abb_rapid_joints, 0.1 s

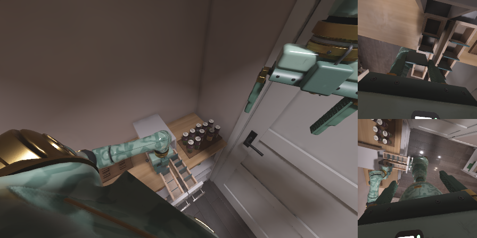R joints 124 20 -93 100 -94 114 -137, 347 -42 1492, 0 0 -100, 0 -100 0, 110. L joints 5 40 -33 112 82 -122 144, 270 269 1030, -15 2 -99, 88 -45 -14, 55. Torso joints 620. Base. Head 32 45. Camera 83 43 1661, 61 37 -70, 52 -85 0
T_ROB_R: MoveAbsJ [124.4,19.9,-93.1,100.3,-94.3,113.7,-137.2], vmax, fine, tool0;
T_ROB_R: g_MoveTo 110.0;
T_ROB_L: MoveAbsJ [4.5,40.3,-32.9,111.7,81.8,-121.5,144.0], vmax, fine, tool0;
T_ROB_L: g_MoveTo 55.0;
Set_torso [619.8];
Set_base [0.0,0.0,0.0];
Set_head [31.5,44.6];

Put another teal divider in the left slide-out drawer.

T_ROB_R: MoveAbsJ [124.4,19.9,-93.0,100.3,-94.3,113.7,-137.1], vmax, fine, tool0;
T_ROB_L: MoveAbsJ [7.7,34.3,-38.7,110.3,78.1,-125.4,150.8], vmax, fine, tool0;
T_ROB_L: g_MoveTo 47.0;
Set_base [0.0,-0.1,0.0];
